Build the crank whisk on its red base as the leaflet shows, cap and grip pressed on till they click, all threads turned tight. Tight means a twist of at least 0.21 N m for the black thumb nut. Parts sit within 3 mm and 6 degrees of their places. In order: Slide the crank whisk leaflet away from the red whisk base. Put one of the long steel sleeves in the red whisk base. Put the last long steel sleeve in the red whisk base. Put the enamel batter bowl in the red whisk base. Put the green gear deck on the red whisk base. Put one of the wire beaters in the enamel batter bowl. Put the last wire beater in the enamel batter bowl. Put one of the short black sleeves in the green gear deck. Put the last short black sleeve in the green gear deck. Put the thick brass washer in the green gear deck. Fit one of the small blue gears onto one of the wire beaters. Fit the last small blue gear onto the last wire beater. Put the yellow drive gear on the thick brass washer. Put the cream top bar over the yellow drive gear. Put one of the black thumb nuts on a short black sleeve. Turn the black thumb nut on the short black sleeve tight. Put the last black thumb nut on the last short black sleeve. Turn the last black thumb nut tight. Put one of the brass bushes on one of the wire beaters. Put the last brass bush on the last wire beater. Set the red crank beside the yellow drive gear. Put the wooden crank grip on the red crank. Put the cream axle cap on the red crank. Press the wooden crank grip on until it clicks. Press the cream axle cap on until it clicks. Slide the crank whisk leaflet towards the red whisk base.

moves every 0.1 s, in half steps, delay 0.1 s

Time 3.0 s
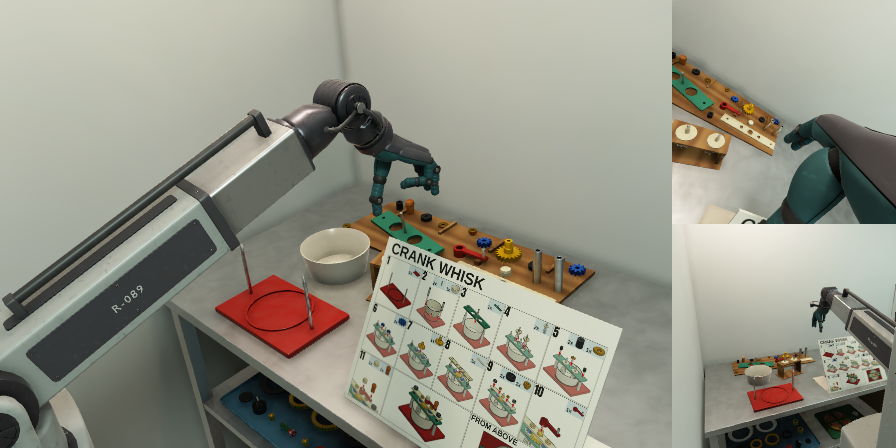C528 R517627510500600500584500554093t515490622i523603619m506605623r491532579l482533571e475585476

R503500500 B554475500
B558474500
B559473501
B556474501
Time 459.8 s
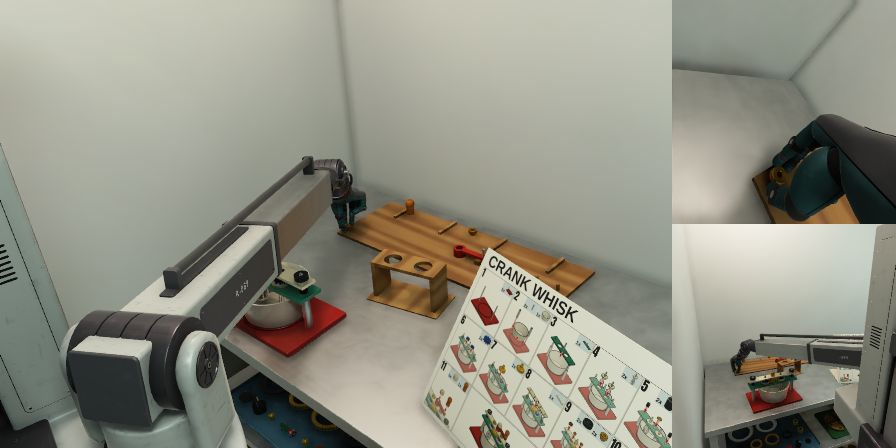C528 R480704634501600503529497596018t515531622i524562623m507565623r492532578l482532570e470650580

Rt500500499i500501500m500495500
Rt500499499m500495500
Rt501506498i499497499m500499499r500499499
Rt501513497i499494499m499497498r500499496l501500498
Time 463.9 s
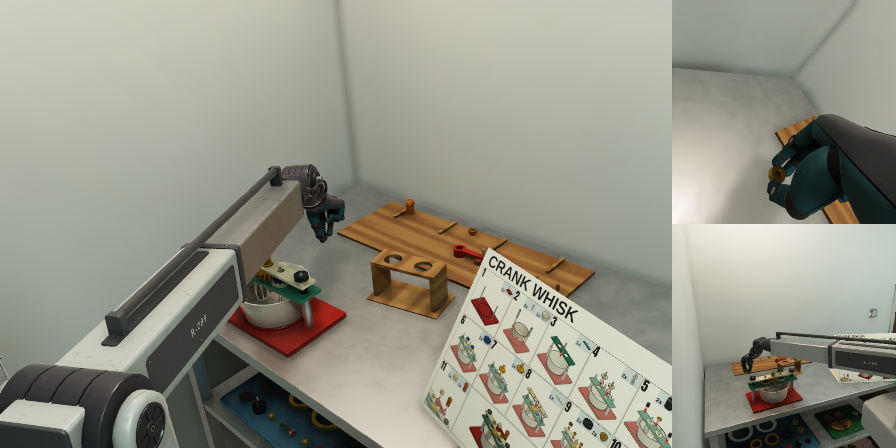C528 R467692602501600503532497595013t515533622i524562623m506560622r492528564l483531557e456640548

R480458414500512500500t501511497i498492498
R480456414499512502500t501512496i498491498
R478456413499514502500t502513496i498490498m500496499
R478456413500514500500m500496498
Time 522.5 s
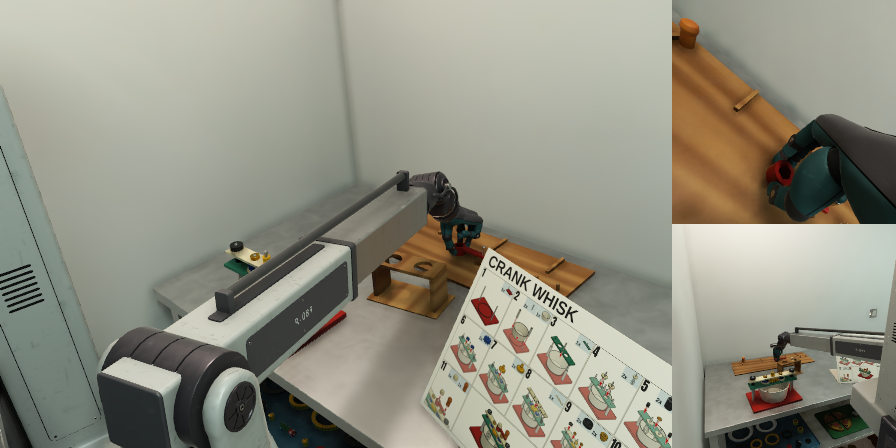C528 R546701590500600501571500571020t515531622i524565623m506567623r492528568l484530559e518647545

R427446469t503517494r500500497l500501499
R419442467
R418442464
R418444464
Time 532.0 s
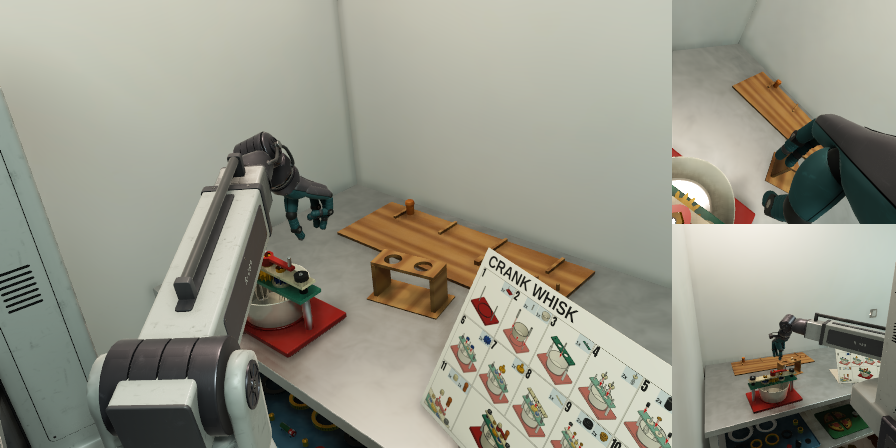C528 R469660552501600496566502575039t515520622i524574623m506574623r492531579l482532570e449612505

R608500516
R608500516
R610498518
R608498516
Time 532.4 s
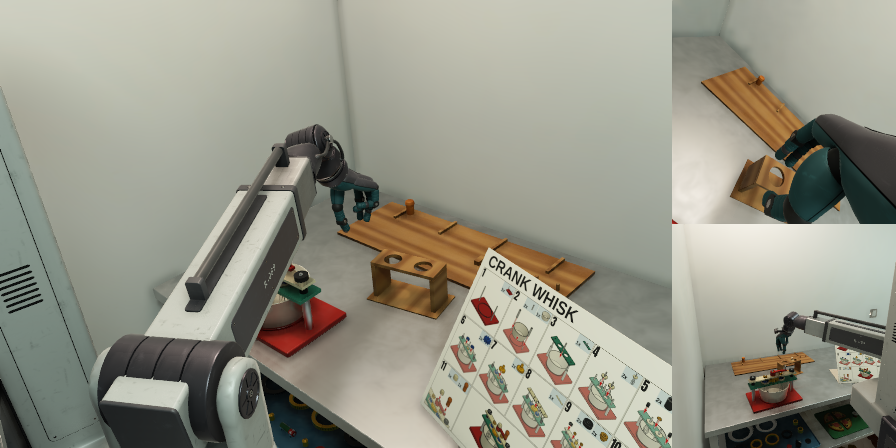C528 R492660556501600496566502575039t515520622i524574623m506574623r492531579l482532570e468611510

R597500515
R581500512
R558498509
R536498504
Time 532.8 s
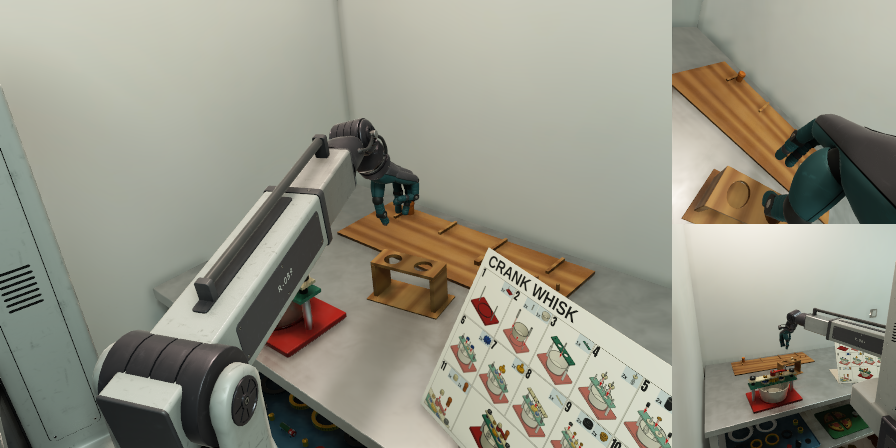C528 R511660559501600496566502575039t515520622i524574623m506574623r492531579l482532570e485611514

R517500501
R508500499
hold
hold
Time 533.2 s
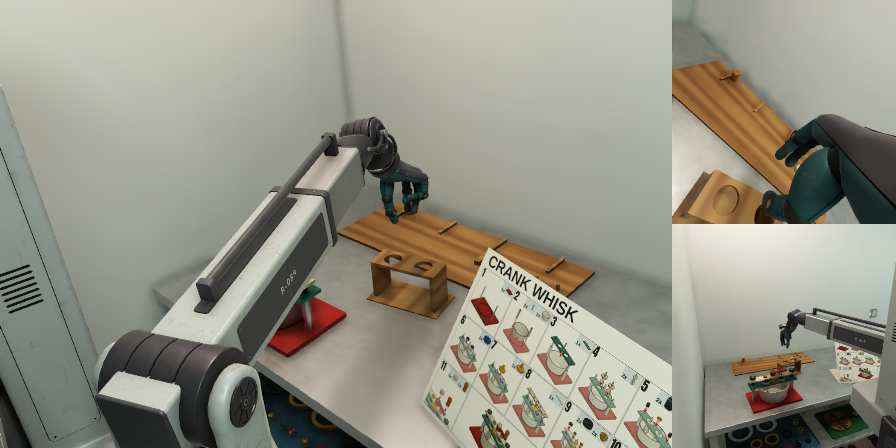C528 R514660560501600496566502575039t515520622i524574623m506574623r492531579l482532570e489611515

hold
B500504500
B499510500
B498517500
R499500502 B497523500
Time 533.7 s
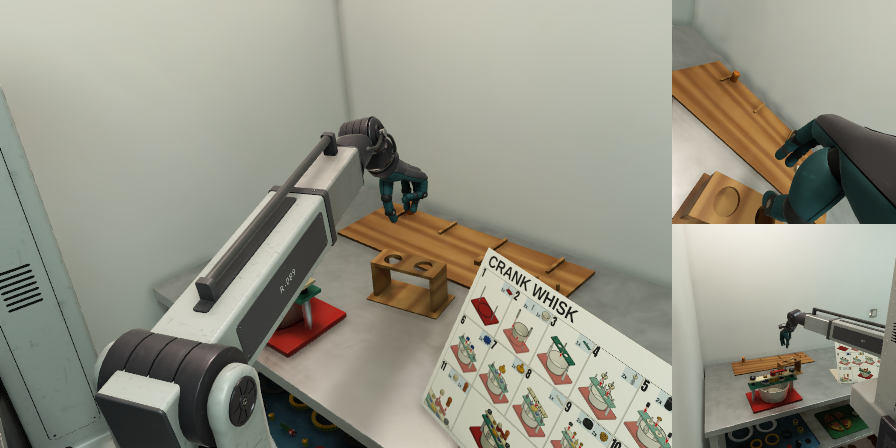C528 R514660561501600497566502575039t515520622i524574623m506574623r492531579l482532570e488611516

B496530500
B495536500
B494542500
B494546500
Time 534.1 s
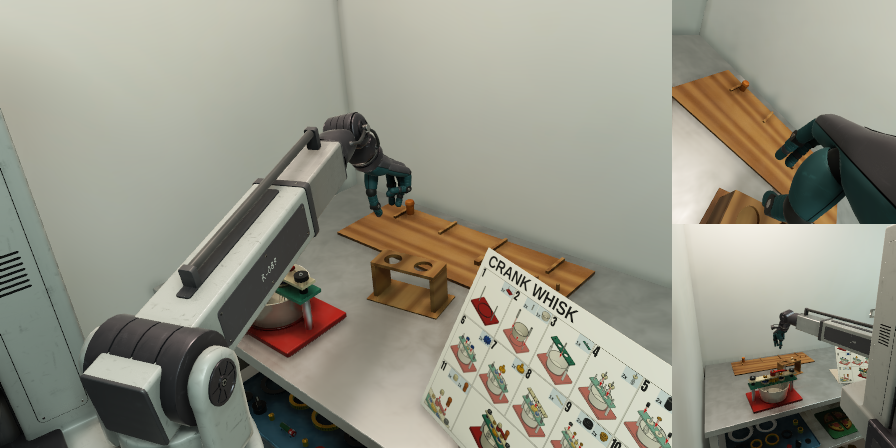C528 R505660571501600497566502575039t515520622i524574623m506574623r492531579l482532570e480611526

B493550500
B493553500
B493556500
B493558501
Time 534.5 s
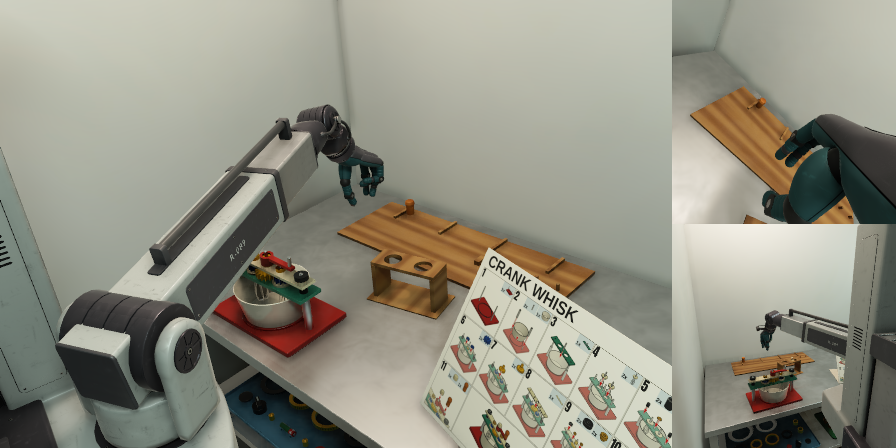C528 R491660587501600497566502575039t515520622i524574623m506574623r492531579l482532570e466611542

B492559501
B492558500
B493556500
B493554500
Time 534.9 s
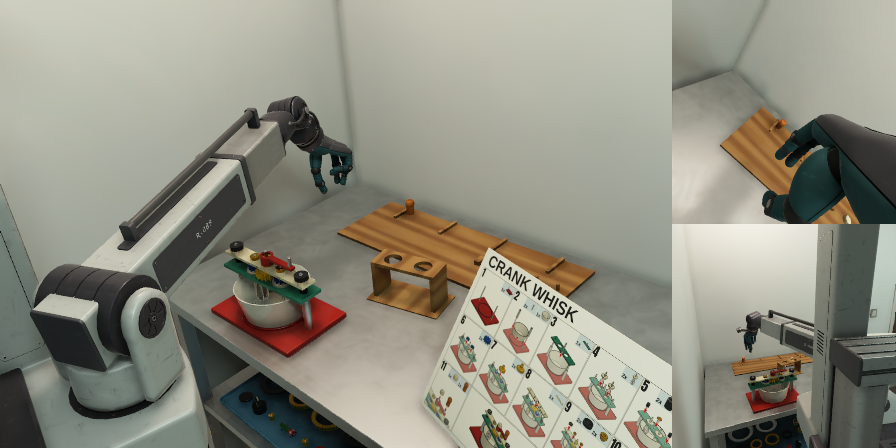C528 R475660606501600496566502575039t515520622i524574623m506574623r492531579l482532570e450611561

B493551500
B494547500
B495543500
B495538500
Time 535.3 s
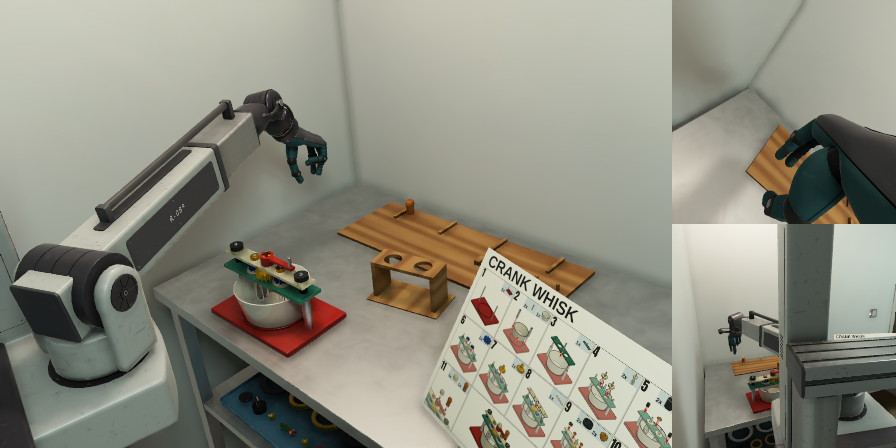C528 R460660623501600496566502575039t515520622i524574623m506574623r492531579l482532570e435611578

B496532500
B497525500
B498519500
B498512500
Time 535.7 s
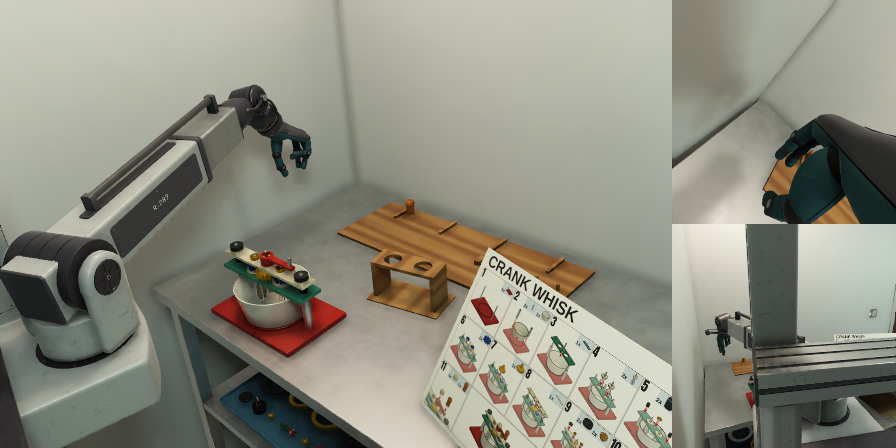C528 R451660634501600496566502575039t515520622i524574623m506574623r492531579l482532570e426611589

hold
hold
hold
hold
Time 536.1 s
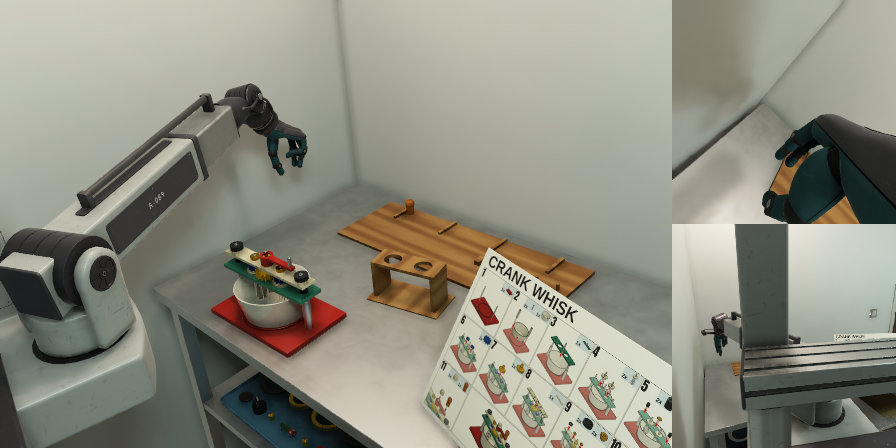C528 R449660636501600497566502575039t515520622i524574623m506574623r492531579l482532570e424611591

hold
R519506502500502500500
R540514505500504500500
R564524511503506500500
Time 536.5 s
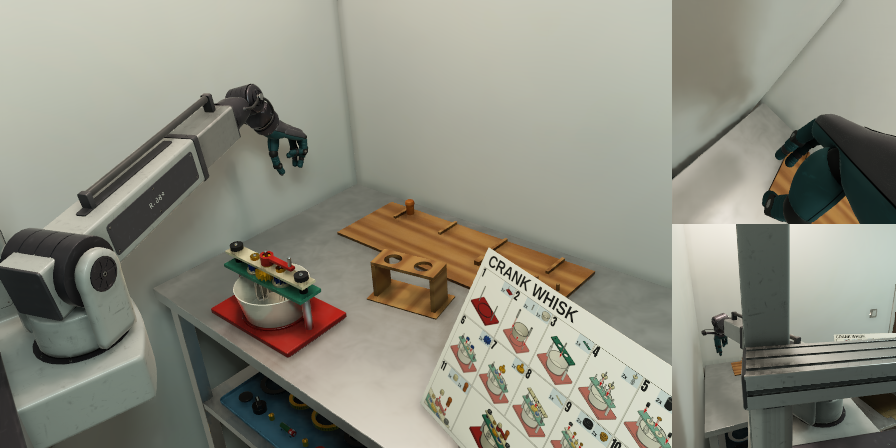C528 R450660636501600496567502575039t515520622i524574623m506574623r492531579l482532570e425612591

R579532514503508500500
R589536514503510500500
R592536514503510500500
R594536515501510498500
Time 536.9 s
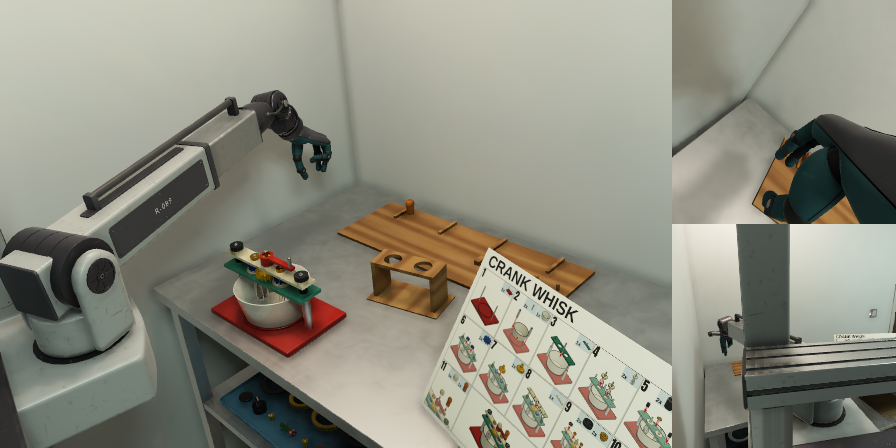C528 R466666639501600498571501571039t515520622i524574623m506574623r492531579l482532570e438617595

R594536515501510498500
R593536517504510498500
R591536515504510498500
R592536514503510497500
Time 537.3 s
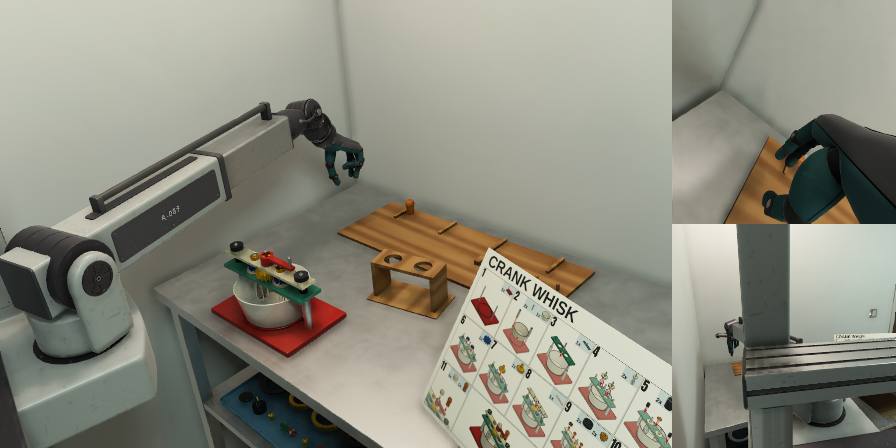C528 R485675643501600499576500566039t515520622i524574623m506574623r492531579l482532570e454624601

R594536515503510497500
R593534517504508498500
R589536514503508500500
R579532514501508498500
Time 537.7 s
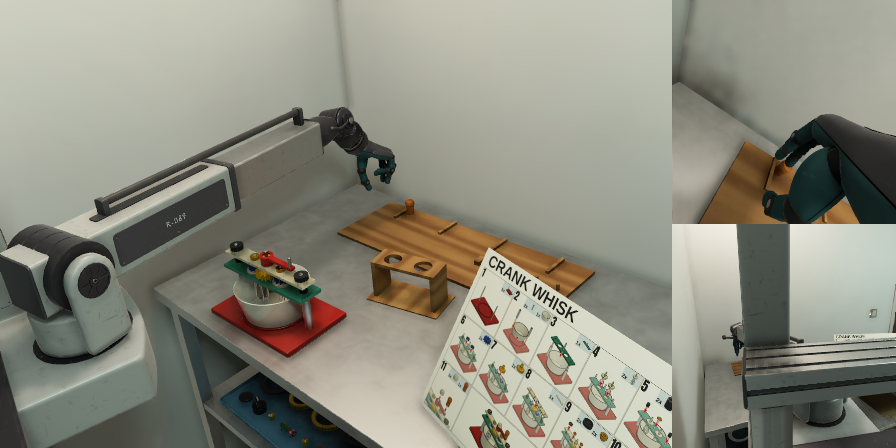C528 R505682647502600501580498560039t515520622i524574623m506574623r492531579l482532570e470631606

R568526512501508498500
R548518508501506498500
R529510503501504498500
R514504499
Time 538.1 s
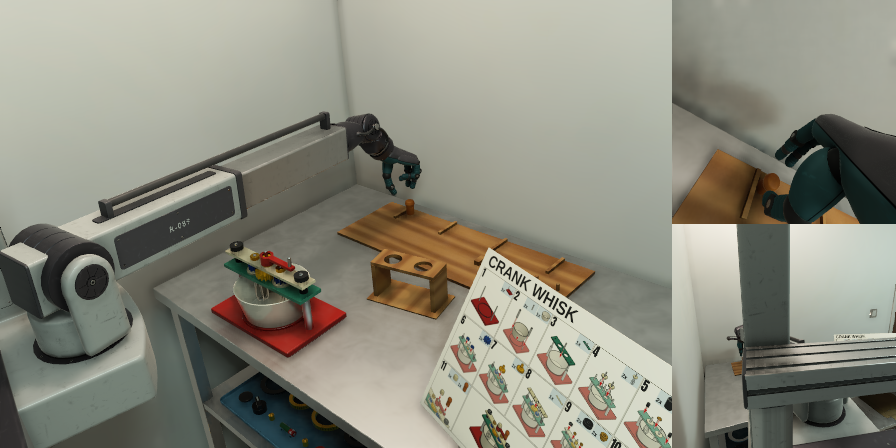C528 R519688650502600501583497556039t515520622i524574623m506574623r492531579l482532570e482637610

hold
hold
hold
hold
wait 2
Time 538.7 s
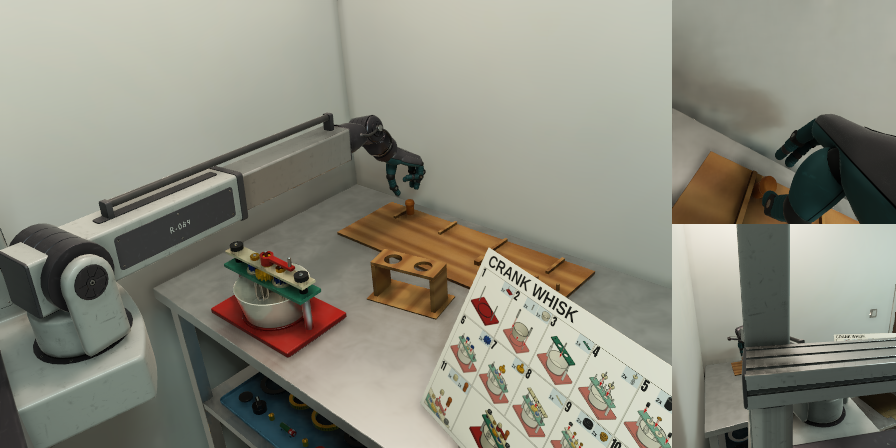C528 R521689650503600502583497555039t515520622i524574623m506574623r492531579l482532570e484637610

hold
R505516494499500504500
R510536490498500506500
R509552492
R505556497499500502500
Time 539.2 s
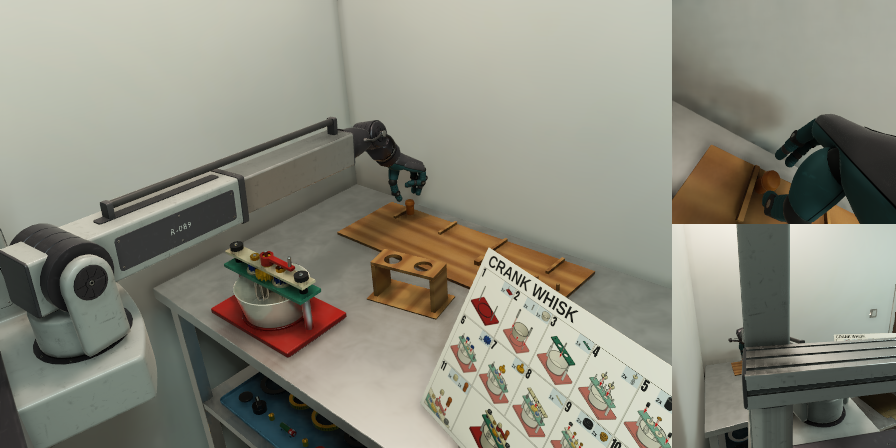C528 R522694649500600501583499555039t515520622i524574623m506574623r492531579l482532570e485640610

R501546498
R501526498
R501512498
R501502498
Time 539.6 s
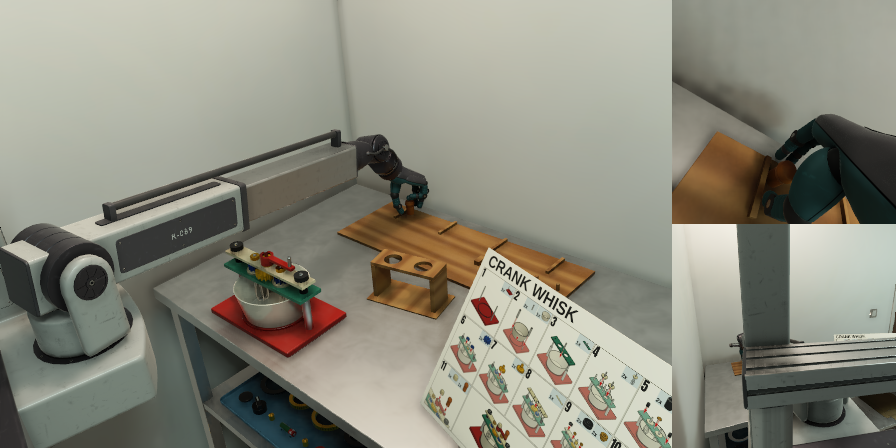C528 R522703649500600500583500555039t515520622i524574623m506574623r492531579l482532570e486648610

hold
hold
Rt500503500i500496500m500499500
Rt500506500i500493500m500495500
Ri500493500
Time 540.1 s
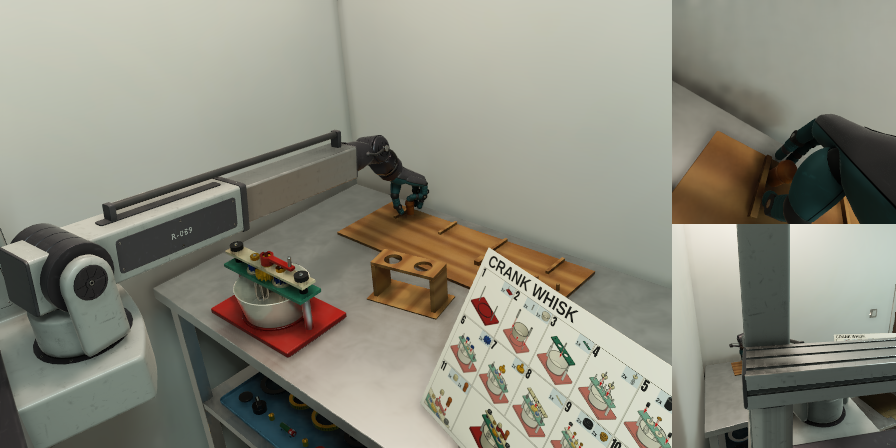C528 R522703649500600500583500555038t515521622i524573623m506574623r492531579l482532570e486648610

Rt500505500i500493500m500495500
Rt500505499i500493499m500495500
Rt500505500i500493499m500495500
Rt499505500i500494499m500495500
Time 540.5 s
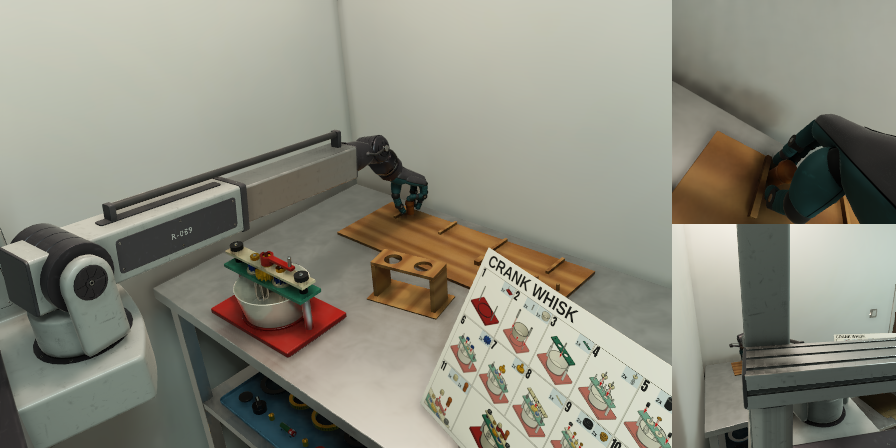C528 R522703649500600500583500555024t516527622i524564623m506568623r492531579l482532570e486648610

Ri500497500m500495500
Rt500505500i500498500m500495500
Rt500505500i500496499m500495500
Rt500501500i500495499m500501500
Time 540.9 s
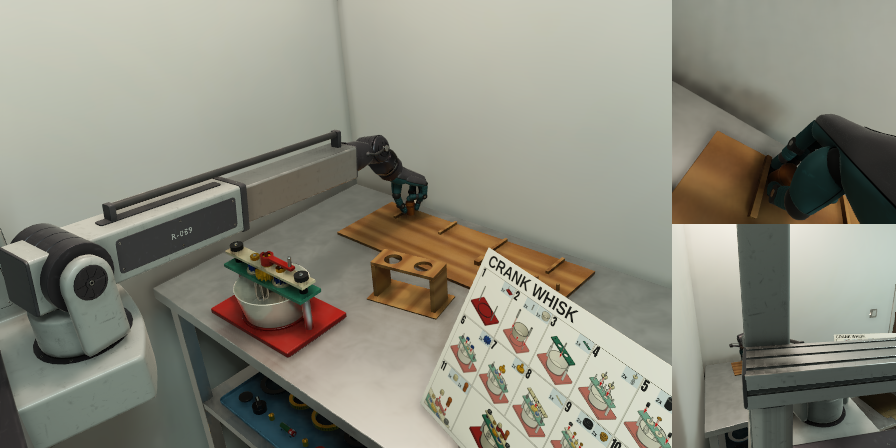C528 R522703649500600500583500555015t515531622i524559622m506563623r492531579l482532570e486648610

Rt500500499i500497499
Rt501509497i499499500m500495498r500500498l501500499
Rt502516494i498497499m500492497r500499496l501499496
R501500498t501512496i499498499m500493498l502499496
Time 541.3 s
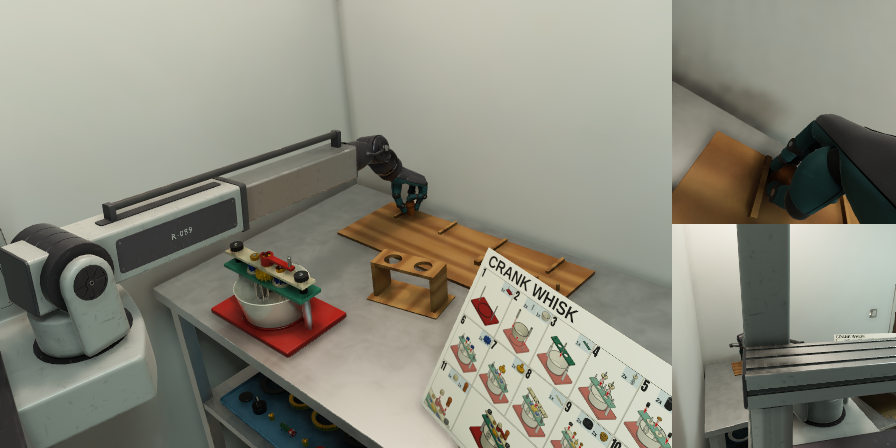C528 R522703649500600500583500555013t515532622i524556622m506563623r492531578l482532570e486648610

Rt500509497r500499496l502499496
Rt500509497i499497499m499492497r500499496l501499496
Rt500511496i499496499m499491496r500499496l501499496
Rr500499496l501499496
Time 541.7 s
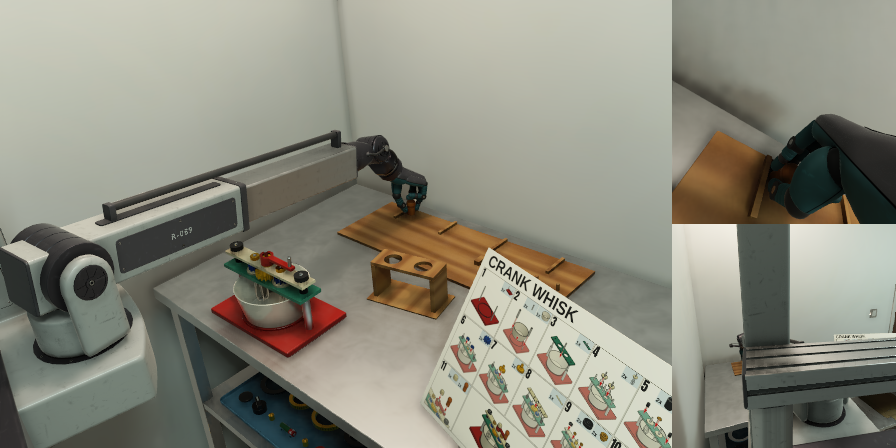C528 R522703649500600500583500555010t516534622i524556621m507563624r492530574l483531565e486648610

R501496498t500512496m500491497r500499496l501500496
R497484497m500491497r500499496
R490470497r500499496l500500497
R468456492t500513496m500490496r500499496
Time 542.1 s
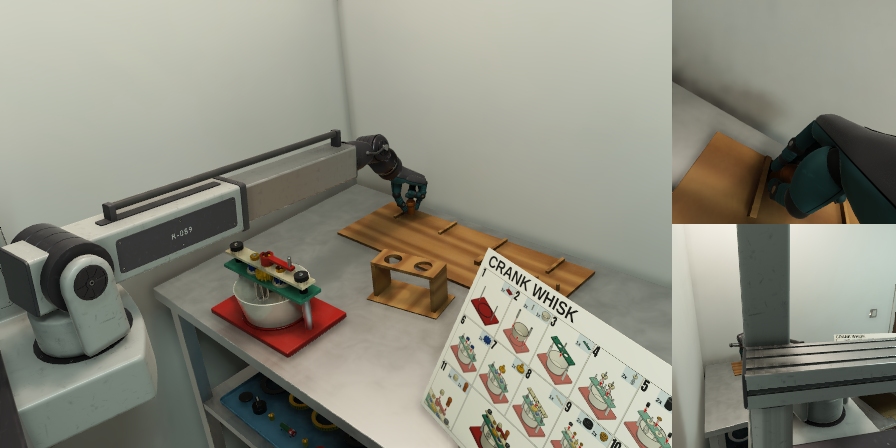C528 R522701649500600500583500555010t516535622i523555621m506563623r492529570l484531560e486647610

R448450488r500499496l500500498
R432454485t500513495r500500496
R425466485t500514494i499496499m499489495l500501499
R419482485t500516494m499488495
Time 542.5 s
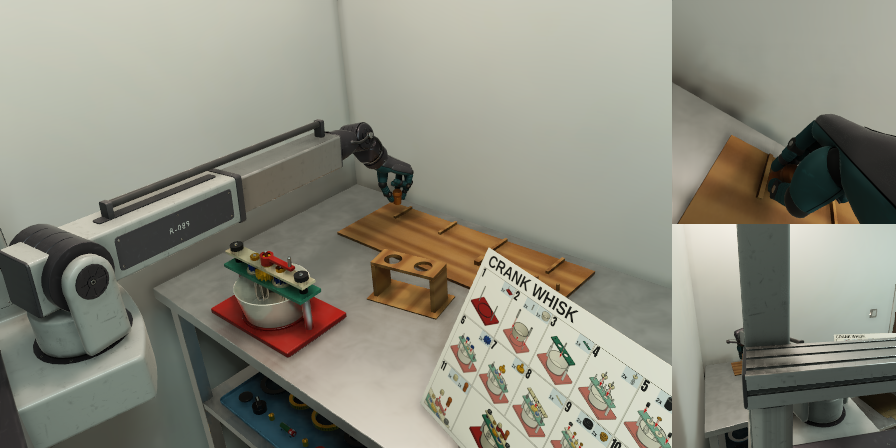C528 R512692647500600500584500555009t515535622i523555621m507563624r492528566l483530557e476639607

R420500484t500515494r500501497
R429516486
R442524489
R460522493
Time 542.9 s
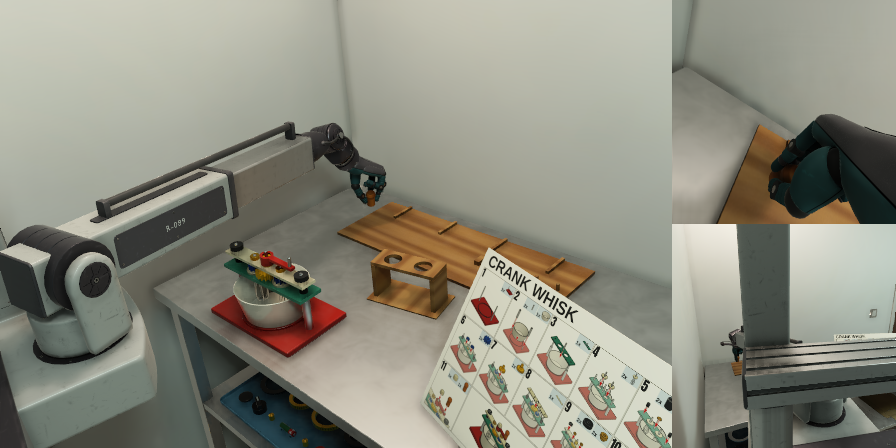C528 R495691643501600500584499555009t515535622i523555621m506563623r492529564l483531556e460638603

R477514494
R490506497
hold
hold
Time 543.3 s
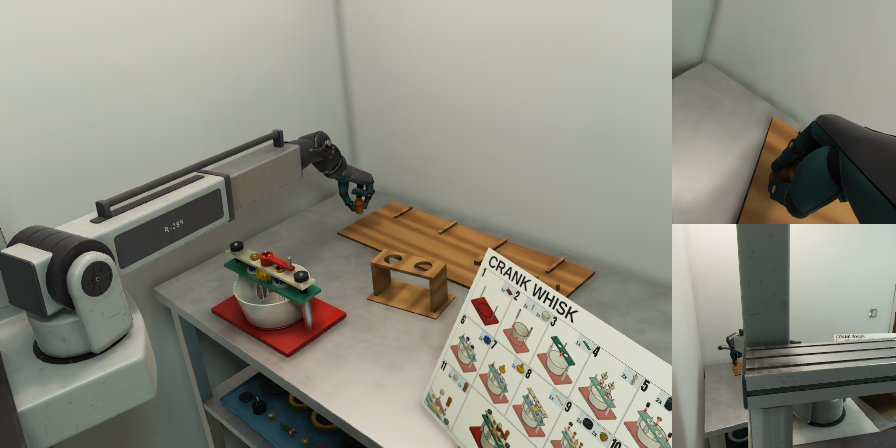C528 R488695642500600500584500555009t515535622i523555621m506563623r492529564l483531556e455641602

hold
B500498500
B501492500
B501482500
Rt499515494m499487494 B502473500
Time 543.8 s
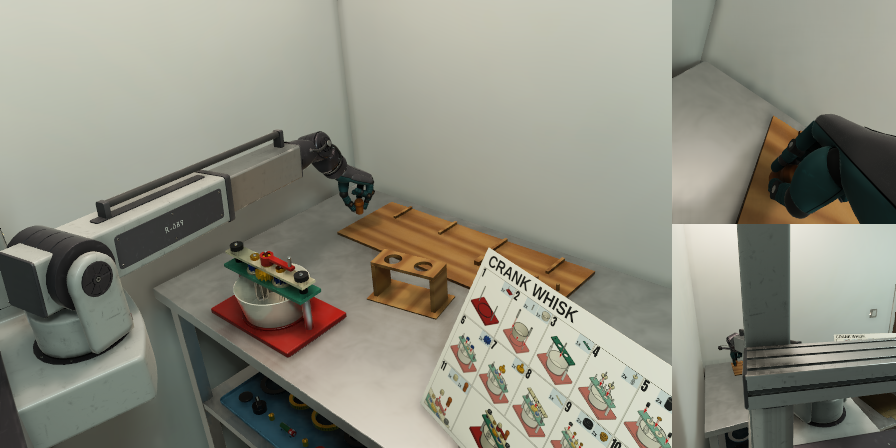C528 R489695642500600500583500555009t515535622i523555621m506563623r492529564l483531556e456641601

B503464500
B504456500
B504449500
B505443500
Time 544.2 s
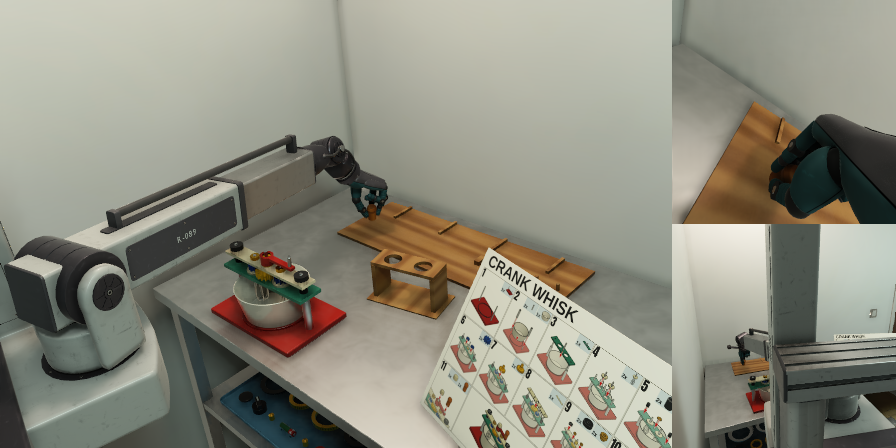C528 R498695630500600500583500555009t515535622i523554621m506563623r492529564l483531556e465641589

B505438500
Ri500498499 B505433500
B505431499
B506430499
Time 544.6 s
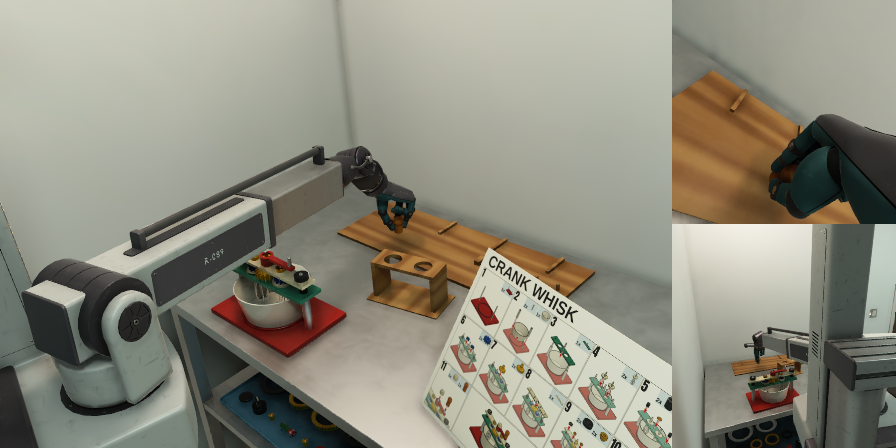C528 R514695609500600500583500555009t515535622i523554621m506563623r492529564l483531556e481641568

B506430500
B506431500
B505434500
Rt499514495i500499500m500486494 B505439500
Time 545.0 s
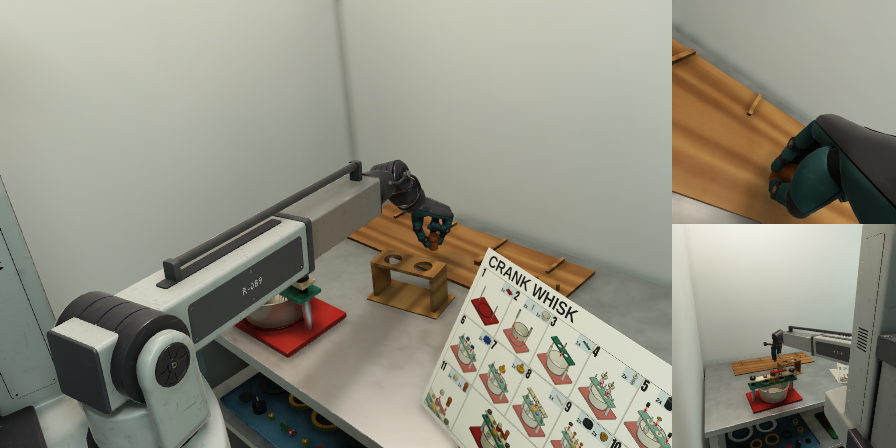C528 R533695585500600500584500555008t515535622i523554621m506563623r492529564l483531556e499641545

B505444500
B504450500
B503457500
B503465500
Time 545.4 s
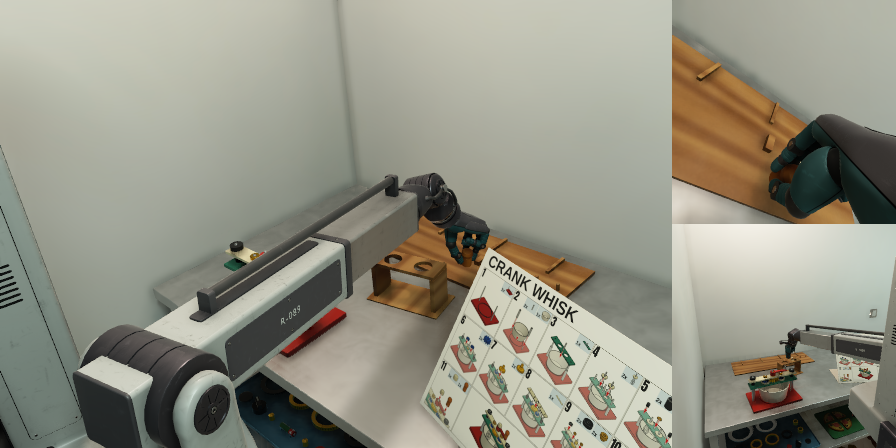C528 R548695565500600500584500555009t515535622i524554621m506563623r492529564l483531556e514641525

B502474500
B501484500
B501493500
hold
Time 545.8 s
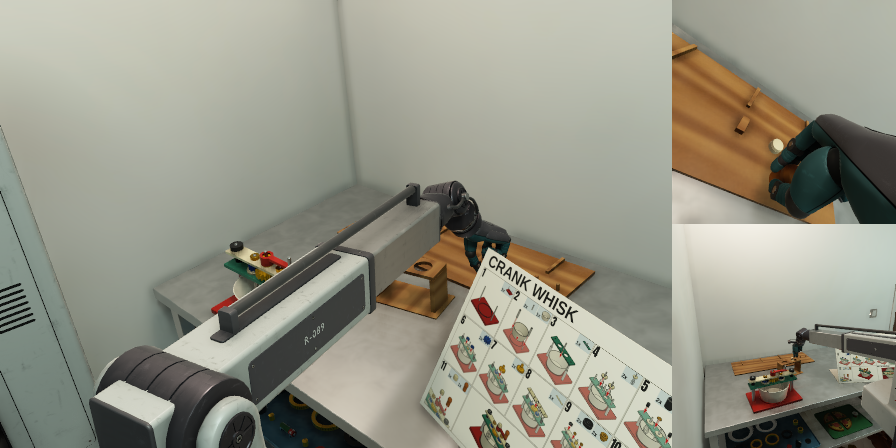C528 R555694555500600500584500555009t515535622i524554621m506563623r492529564l483531556e521641516

hold
hold
hold
R501480498
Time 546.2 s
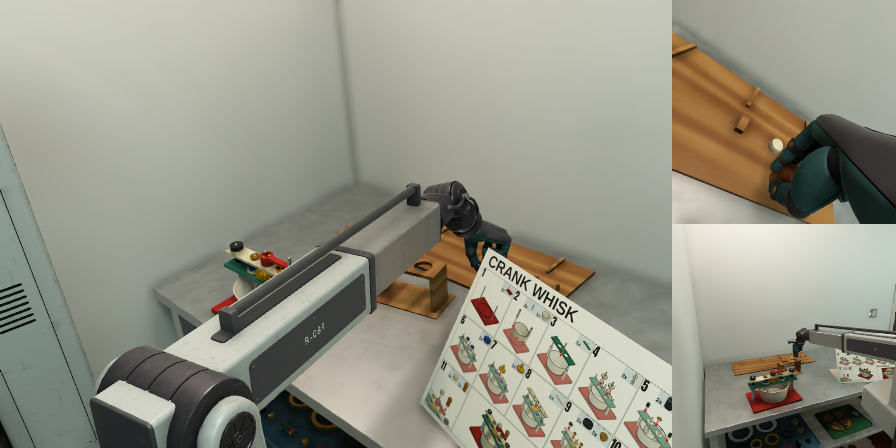C528 R555695556500600500584500555009t515535622i524554621m506563623r492529564l483531556e522641516

R495460496
R472450493
R448446488
R429444483497500500500
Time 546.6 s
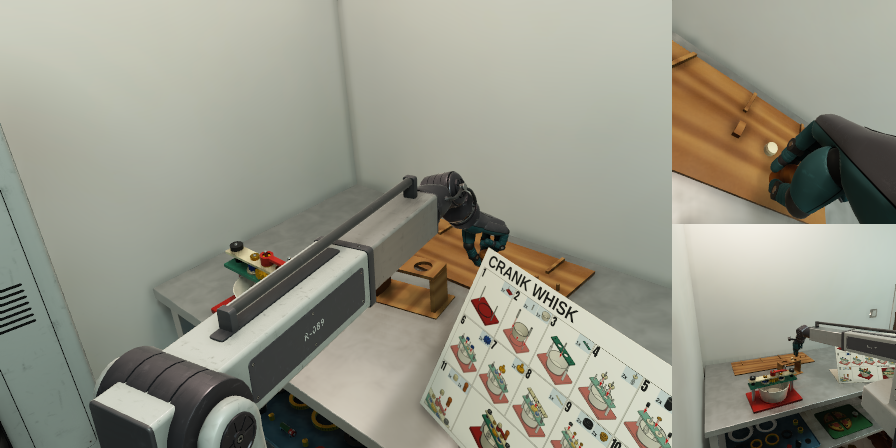C528 R553688555500600500584500555009t515535622i524554621m506563623r492529564l483531556e519635515

R420446481
R416448480
R414450481499500502500i499500500m499485493
R413454480496500502500
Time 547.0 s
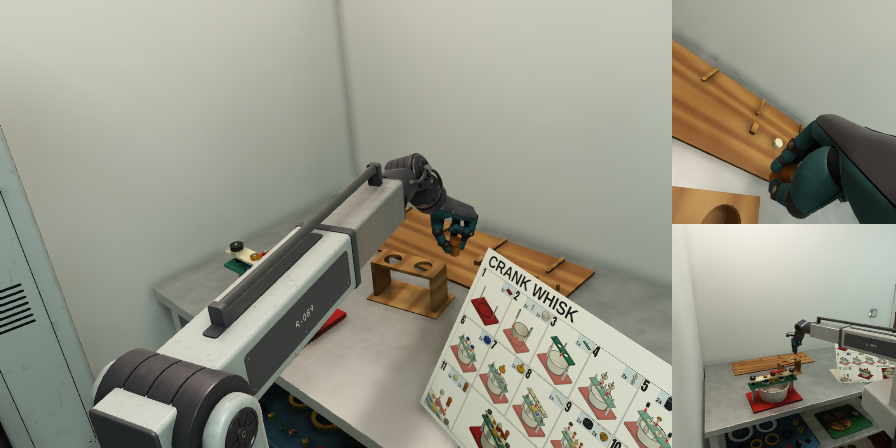C528 R536676551501600499584500555009t515535622i524554621m506563623r492529564l483531556e504625510

R413456480
R410458480
R409460482499500502500
R409466482497500503500
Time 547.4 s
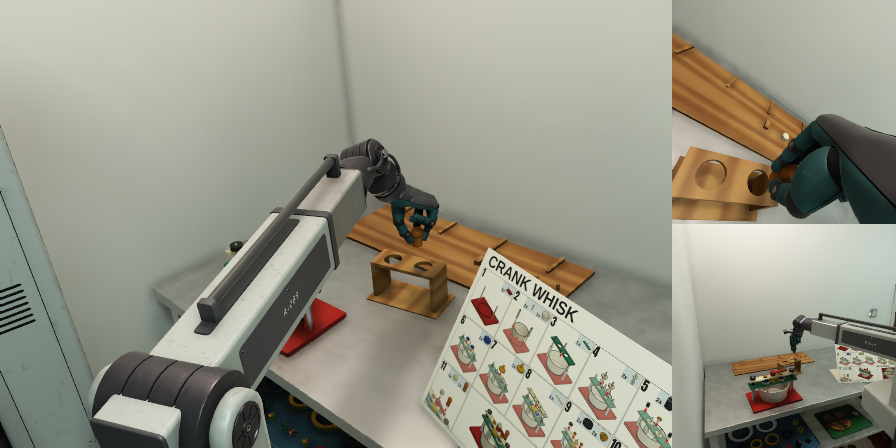C528 R517666547500600498584501555009t514535622i523555621m506563623r492529564l483531556e487617506

R408468479
R407470478496500502500
R406474479
R404478481
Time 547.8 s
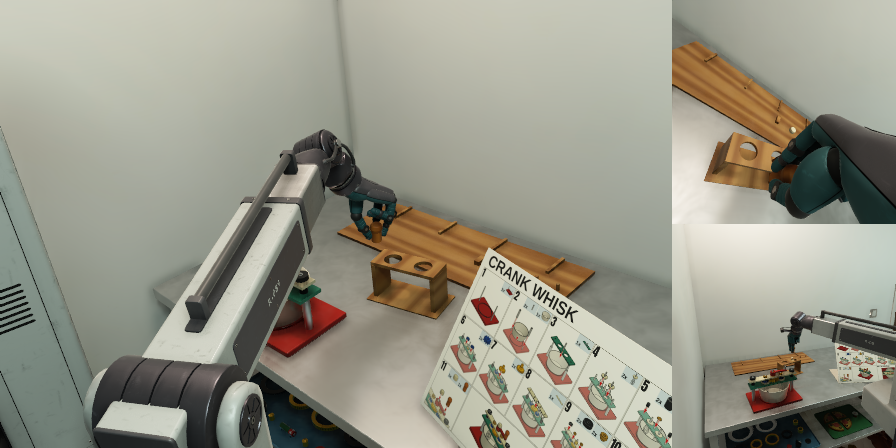C528 R496659543500600496584502555009t514535622i523555621m506563623r492529564l483531556e470611501

R404482481
R404484481497500503500
R406488479
R414492481
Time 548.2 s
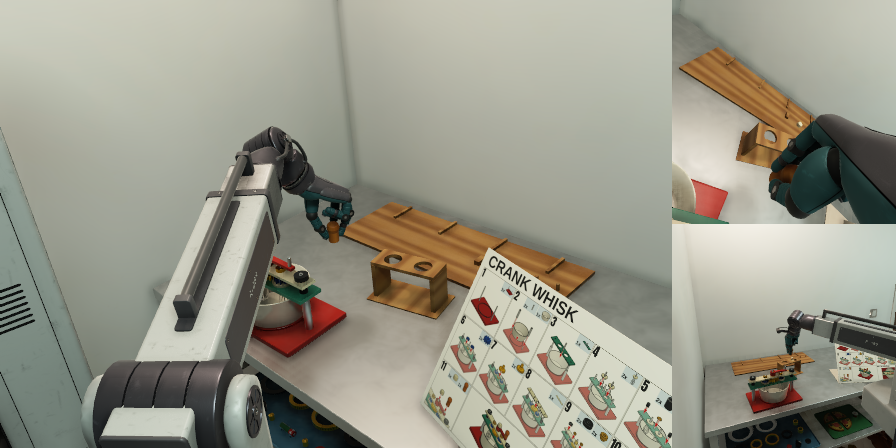C528 R475655538500600495584503555009t514535622i523555621m506563623r492529564l483531556e453608497

R429494486497498500500
R451496491
R469498493
hold
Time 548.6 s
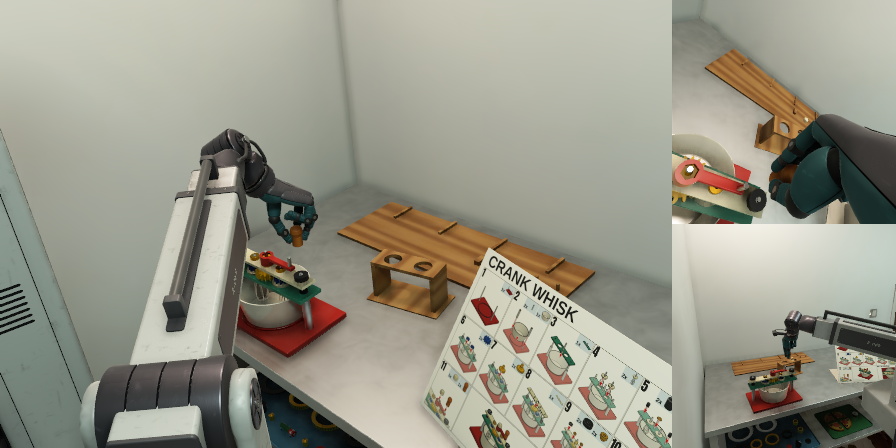C528 R459654535500600494583503555009t514535622i523555621m506563623r492529564l483531556e440606494

R498498499
hold
hold
R503500500
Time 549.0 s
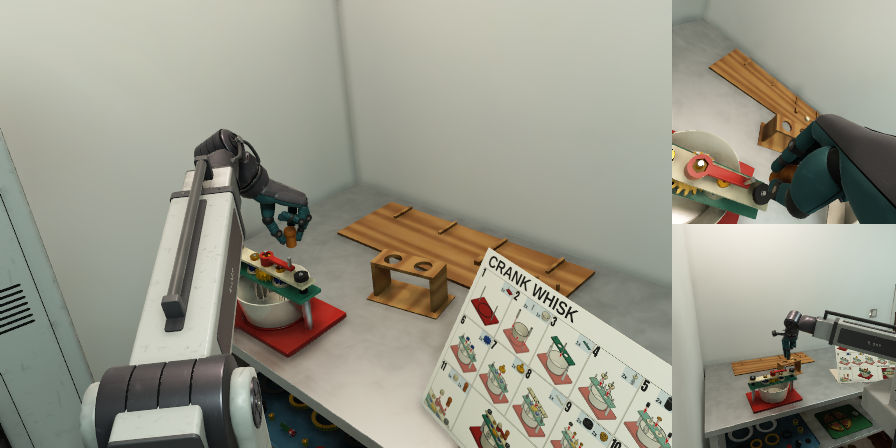C528 R457654534500600494583504555009t514535622i523555621m506563623r492529564l483531556e438606494

hold
R504500501
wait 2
R504500498
hold
R503500500
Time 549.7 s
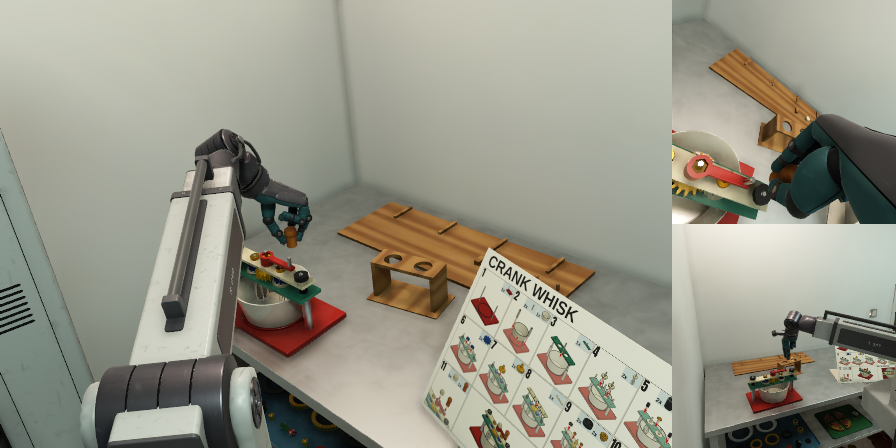C528 R458654534500600494583504555009t514535622i523555621m506563623r492529564l483531556e439606494

R502502501500500503500
R500506503
R500508503503500503500
R500508503503500503500
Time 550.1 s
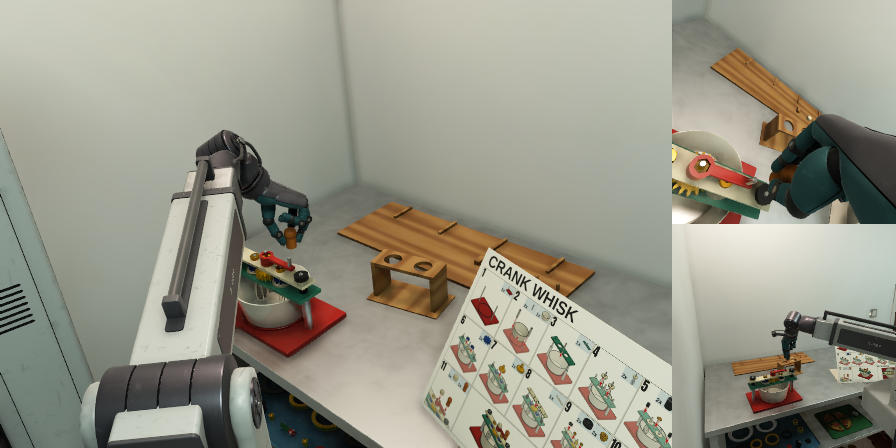C528 R457655535498600494583505555009t514535622i523555621m506563623r492529564l483531556e439607494

R500510503503502503500
R502510504502502504500
R501510506502500504500
R499510504503498503500
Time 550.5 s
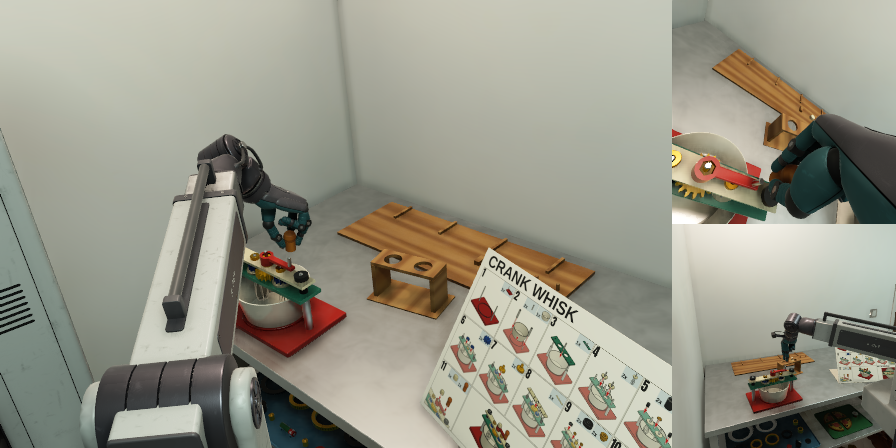C528 R457657536496600496584506555009t514535622i523555621m506563623r492529564l483531556e439608494

R500508503503500503500
R500508503505500504500
R500510503
R500510503503500503500
